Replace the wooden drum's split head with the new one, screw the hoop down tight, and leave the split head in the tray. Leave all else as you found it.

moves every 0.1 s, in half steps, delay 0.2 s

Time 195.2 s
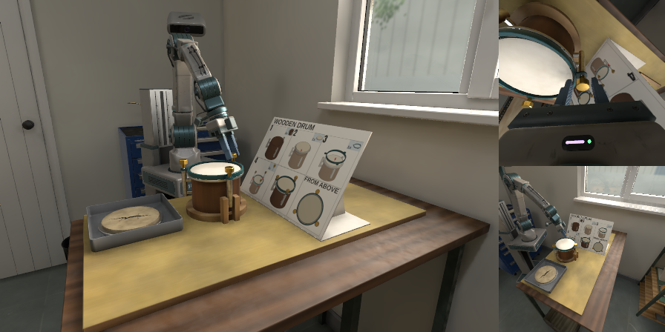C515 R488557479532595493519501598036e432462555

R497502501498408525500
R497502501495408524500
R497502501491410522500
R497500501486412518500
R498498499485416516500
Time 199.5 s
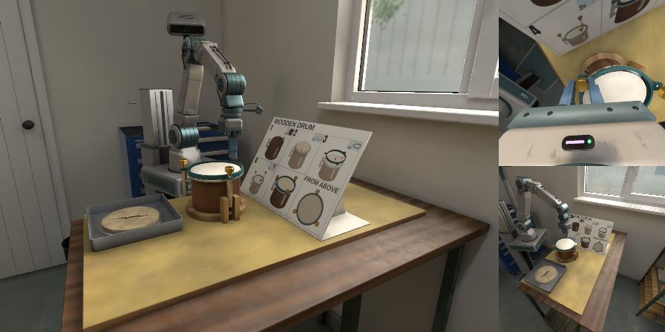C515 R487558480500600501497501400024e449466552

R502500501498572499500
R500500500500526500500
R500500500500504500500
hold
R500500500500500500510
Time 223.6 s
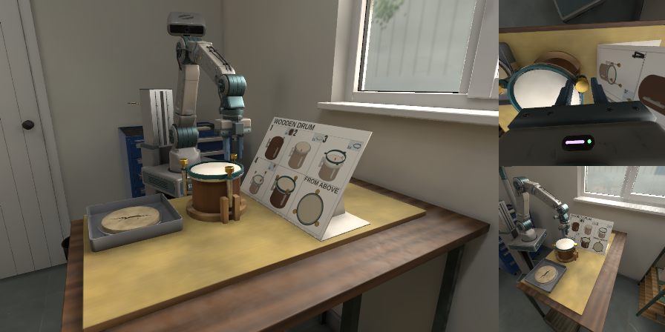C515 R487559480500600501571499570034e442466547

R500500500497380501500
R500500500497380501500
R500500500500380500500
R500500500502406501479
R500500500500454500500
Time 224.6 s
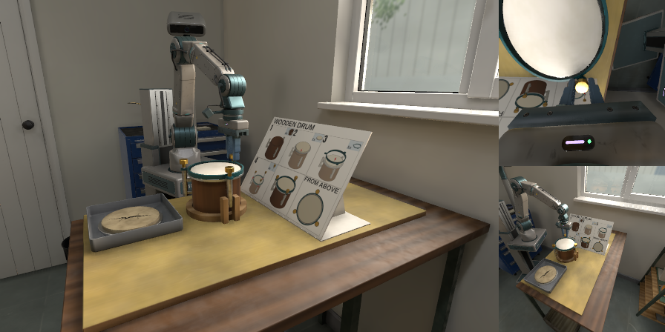C515 R487559480500600501442500581024e439466545

R500500500500620500500
R501500498500620500500
R501500498500620500500
R501500498498620499500
R501500498498622499500
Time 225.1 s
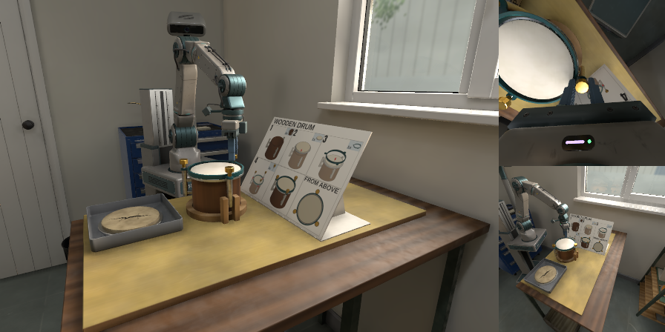C515 R487559480500600501537499593024e442466547

R499500497498622499500
R499500497500620500500
R499500497500620500500
R499500497498620499500
R497500497498622499500
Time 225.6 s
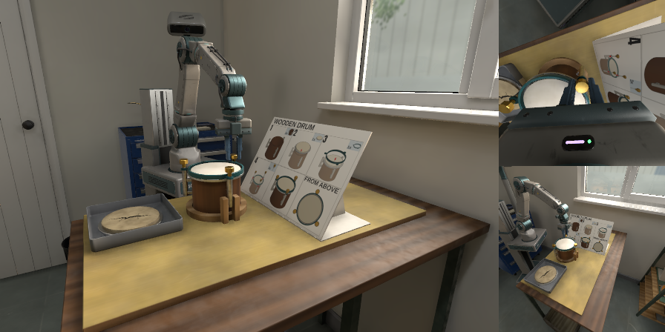C515 R488559480500600501600500507024e445466549

R497500497500622500500
R497500497500620500500
R497500497498620499500
R496500499498622499500
R496500499500624500500
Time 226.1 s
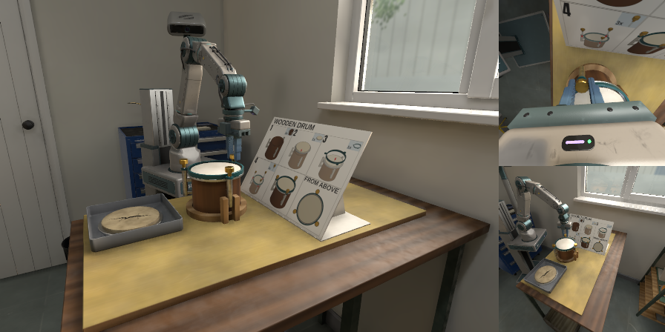C515 R488559480500600501541500409024e448466551

R496502499500624500500
R500502500500624500500
R500502500500596500500
R499502497500550500500
hold
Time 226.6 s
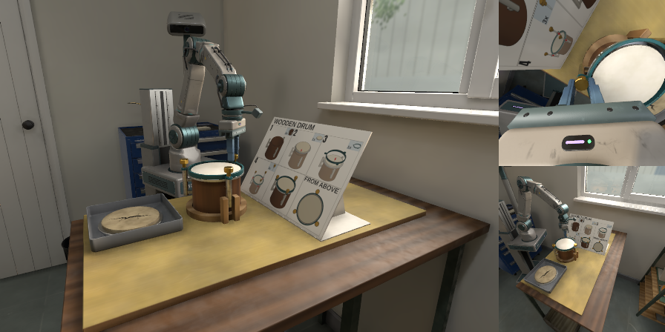C515 R487559480500600500447500415025e451466553

hold
hold
R500500500500500500500
hold
hold
hold
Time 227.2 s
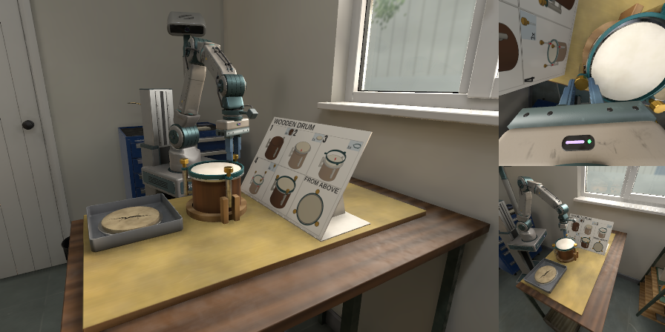C515 R487559480500600501437501422024e451466553

R501500498500500500512
hold
hold
hold
R498494499500494500500
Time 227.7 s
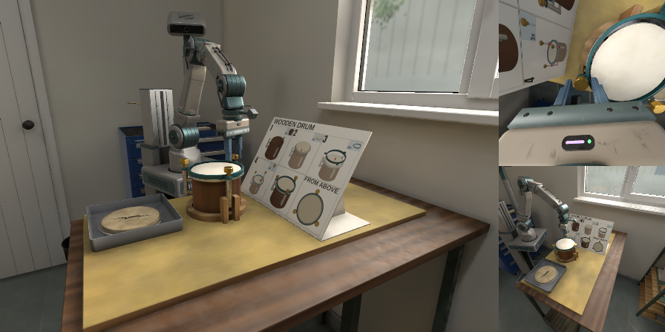C515 R488559480500600501437501422036e451466553

R498476499500482500500
R499462497498464499500
R500458496498438499500
R499462493500416500500
R500464485499404502500
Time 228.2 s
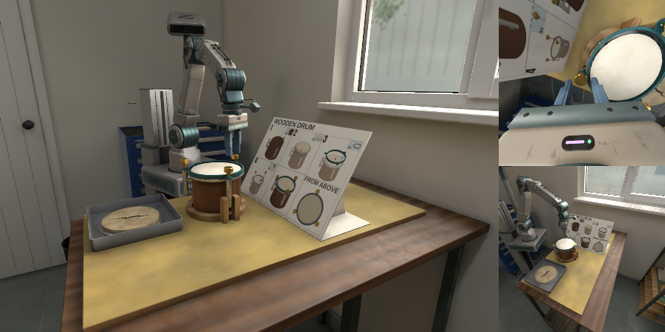C515 R487552479501600500460500408036e449465554

R500466478499400502500
R502470475500400500500
R500474472500400500500
R499476470499400502500
R501480466499400502500
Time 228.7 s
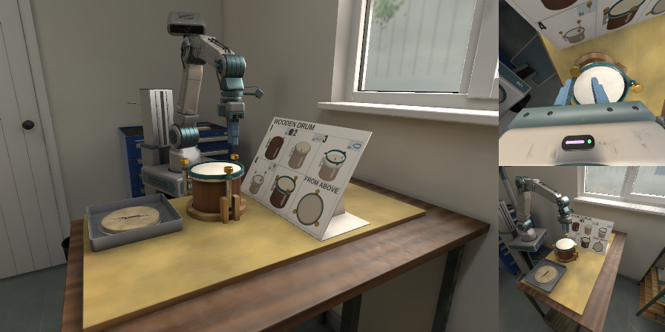C515 R487543473500600500556500417036e447466550

R500484463502400501500
R498486462502398501500
R500488463500398500500
R501490461498400499500
R501494461499400502500
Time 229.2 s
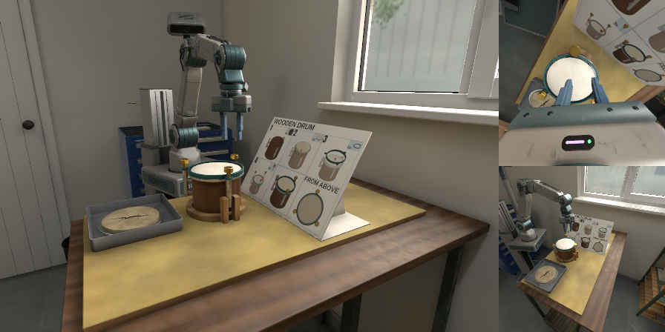C515 R487539464500600500599500487036e448469542

R499496459499400502500
R501498460500398500500
R499500461500398500500
R501504461500400500500
R501508461499400502500
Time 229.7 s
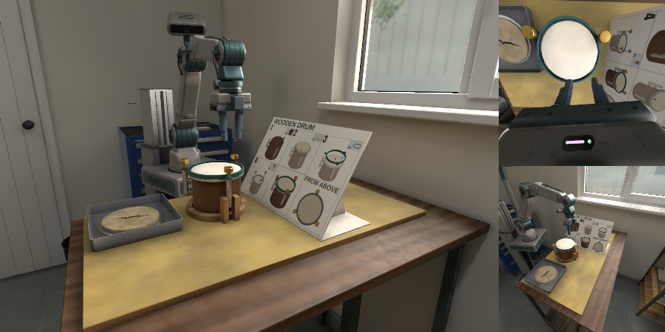C515 R487538453500600500569500572036e447474532

R501512461499400502500
R500516463500400500500
R501520466500400500500
R500522468500398500500
R500528472500398500500
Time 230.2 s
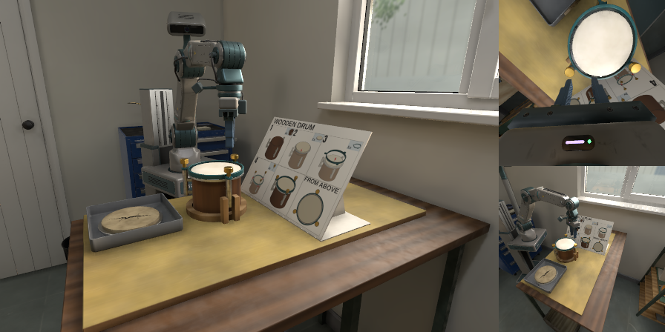C515 R487542443500600500484500599036e446481521

R499532476500408500500
R500536483499426502500
R502534490497450501500
R501526496500474500500
R498514499500490500500
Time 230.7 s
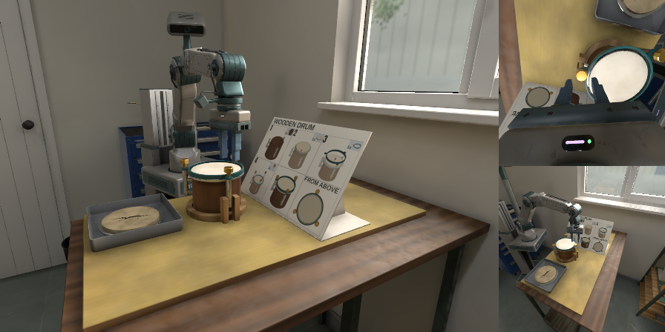C515 R488550438500600500421500561036e444486515

R500506500
hold
hold
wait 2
R500514504
R499528508
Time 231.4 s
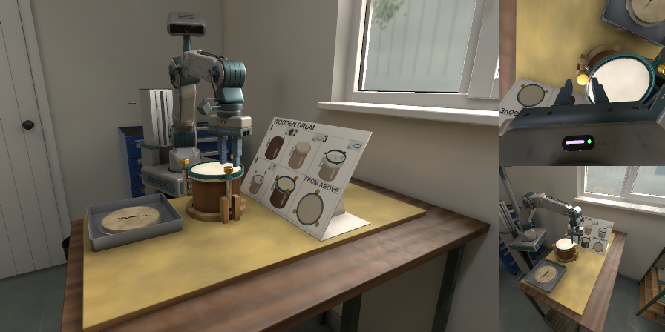C515 R487552438500600500418500558036e444486514

R500528506
R499518502501500498477
R500510500
hold
hold
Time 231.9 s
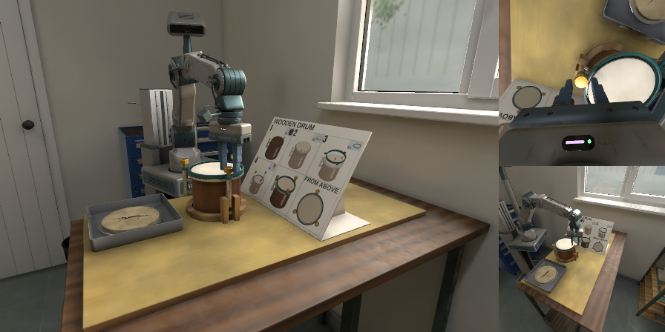C515 R487557439501600500418500558025e443486514

R500504500500508500500
R500504500500550500500
R500504500500596500500
R497504501500618500500
R497504503500622500500
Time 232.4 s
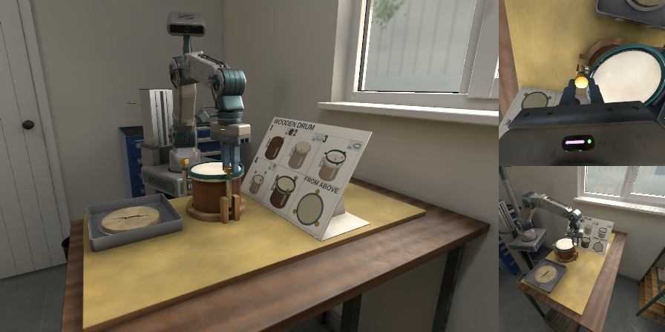C515 R488557438500600500453500588024e445486515

R496504505501622498500
R495504507503622499500
R496504511503624499500
R495504513504624500500
R496504516506624500500
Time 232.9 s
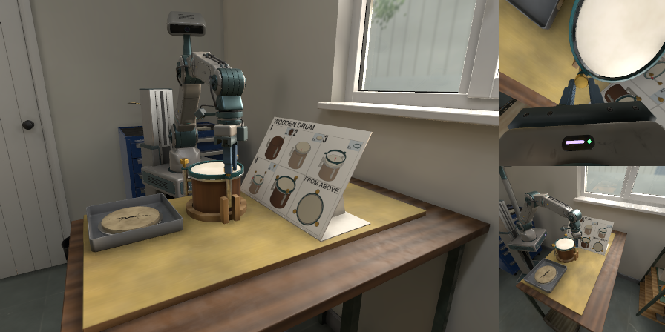C515 R488557437501600498549501587024e451485518

R498506516507622499500
R500506517507622499500
R503508519508622497500
R506510517506622496500
R506510517505622498500
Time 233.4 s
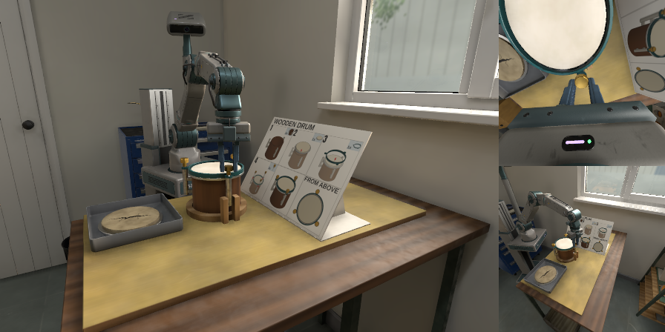C515 R487556437500600498598500482024e457485521

R508510516505622498500
R509510515506622496500
R512510513504622495500
R513508512503622497500
R513508510503622497500
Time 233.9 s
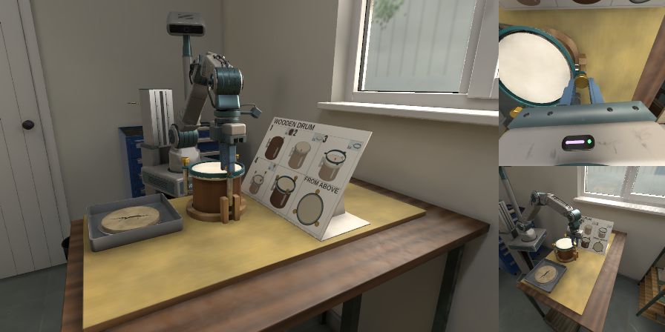C515 R486557437500600499537499407024e463487523

R514508508503620497500
R514506508501620496500
R513504505501614496500
R512504503501572496500
R512502503501526498500
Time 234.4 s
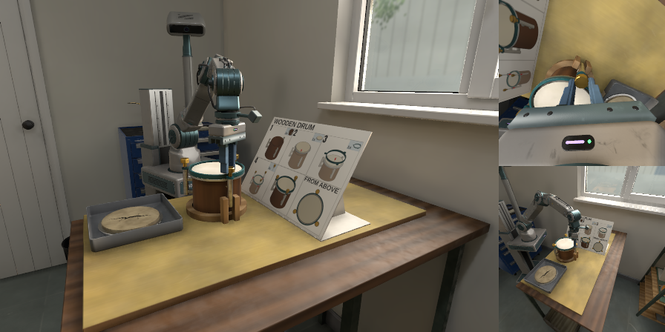C515 R486557438499600500429499430024e469489525

R512502503
R512502503501500498500
R512502503501500498510
R510502502
R506502502500492500500
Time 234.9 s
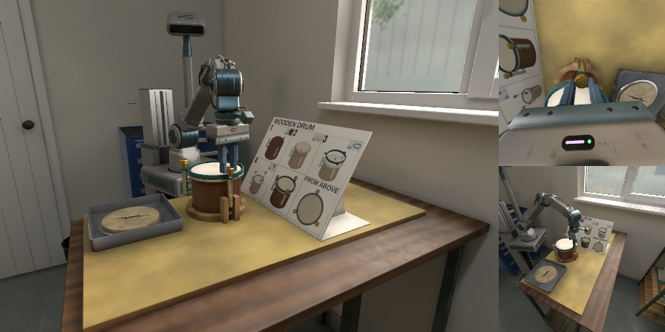C515 R487558439500600500425500433035e470490525

R500500500500450500500
R500500500500404500500
R500500500501382498500
R500500500501378498500
R502500501500380500500
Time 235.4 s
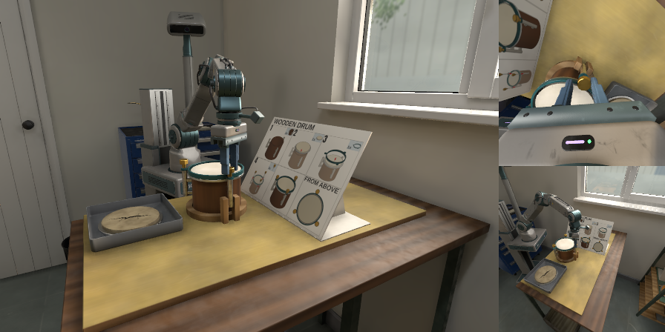C515 R487558438500600500485500401035e466488524

R501500503499380502500
R503500503502378501500
R501498503502378501500
R500500500500378500500
R498500499500380500500
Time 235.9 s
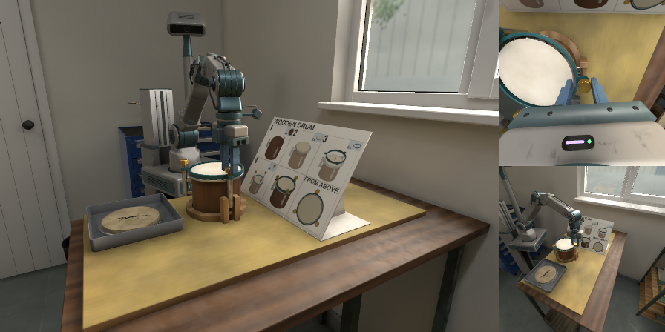C515 R487558439500600500576500435034e460486522

R500500500500380500500
R500500500499378502500
R499500502499378502500
R500500500502380501500
R498500499502380501500
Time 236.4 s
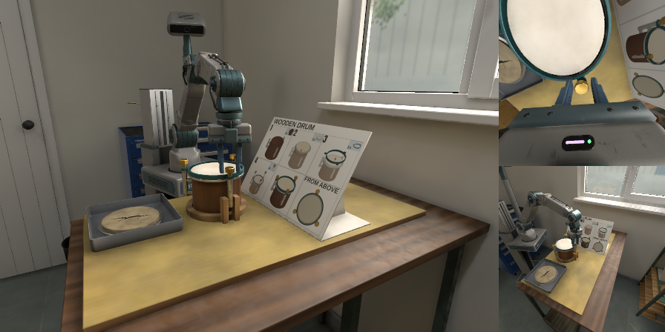C515 R487558439500600500591500540034e454485520

R498500499499380502500
R500498500500378500500
R500500500500378500500
R502500501500380500500
R502500501499380502500
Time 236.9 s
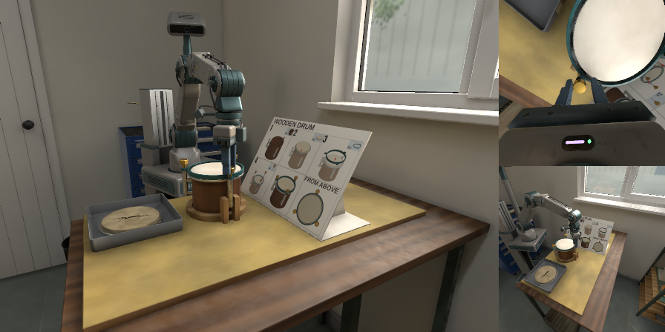C515 R487558438500600500503500600034e448485517

R501500503500378500500
R501500503500386500479
R498500499500430500500
R497502501501474503500
hold
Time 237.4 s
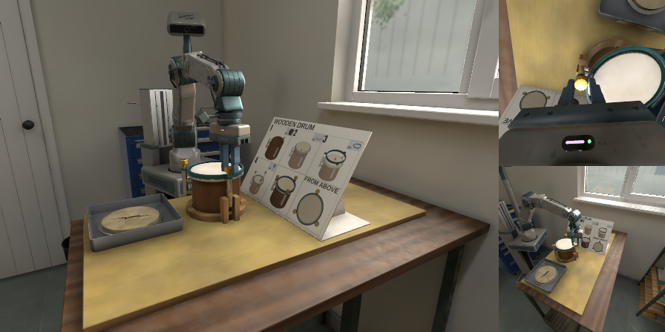C515 R487558438500600500419500559024e443486514

R500500500500508500500
R500500500500552500500
R499500502500596500500
R499500502501616498500
R499500504501620498500
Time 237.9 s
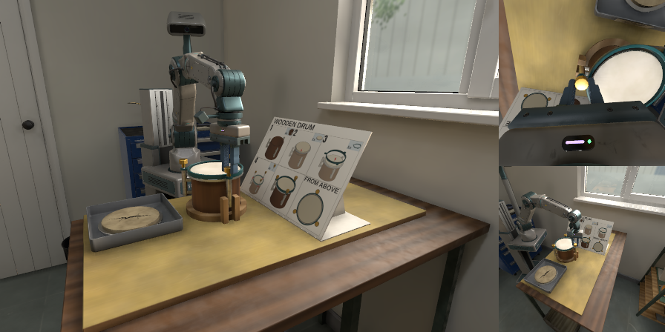C515 R487558438500600500444500583024e445486515

R499502504501622498500
R499502504500622500500
R498502506502622501500
R497502507502622501500
R497502507503622499500
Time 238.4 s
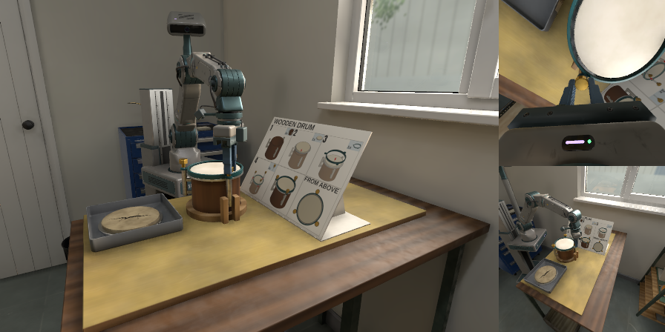C515 R487558438501600499549500587024e451485518

R496502509503622499500
R498504510503622499500
R500504511503622499500
R501504509503622499500
R503504510503622497500
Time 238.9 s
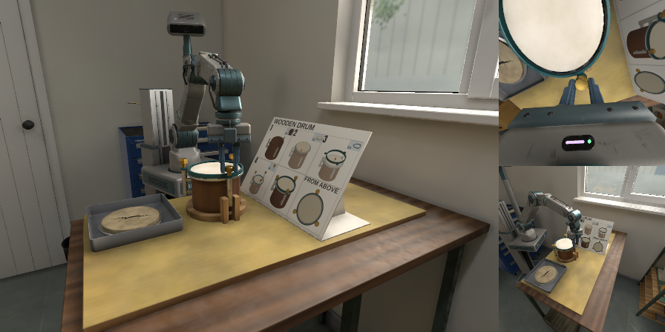C515 R487557437500600499600500493024e457485521

R504504510503622497500
R507504509501622496500
R507504509501620496500
R510504508501620496500
R510504506501620498500
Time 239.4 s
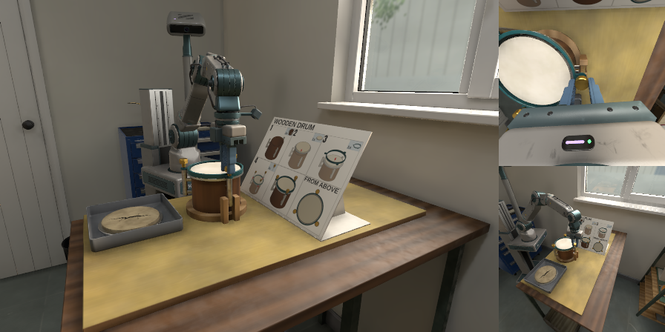C515 R486557438500600500526500403024e463487523

R511504504501622498500
R509502504499622497500
R509502504499612497500
R510502502498570499500
R506500500498526499500
